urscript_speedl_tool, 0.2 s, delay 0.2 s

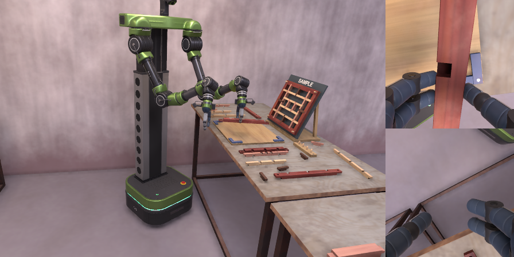R 102 529 1497, 0 100 1, 18 -1 98, 39, tips 0 -29 145, 12 27 147, -12 27 147. L 330 540 1679, 3 100 2, -3 3 -100, 24, tips 0 21 145, 12 -21 146, -12 -20 146. Base. Camera 677, 2 34 94, 100 -5 0

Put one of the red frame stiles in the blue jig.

speedl(in_tool([0.002, -0.001, 0.001, 0.00, 0.00, 0.00]), a=5) # right
rq_move(176) # right
set_thumb([0.000, 0.000, 0.000]) # right
set_index([0.000, 0.000, 0.000]) # right
set_middle([0.000, 0.000, 0.000]) # right
speedl(in_tool([-0.003, 0.000, -0.002, 0.00, 0.00, 0.00]), a=5) # left
rq_move(237) # left
set_thumb([0.000, 0.000, 0.000]) # left
set_index([0.000, 0.000, 0.000]) # left
set_middle([0.000, 0.000, 0.000]) # left
set_base([0.204, -0.155, 0.41])
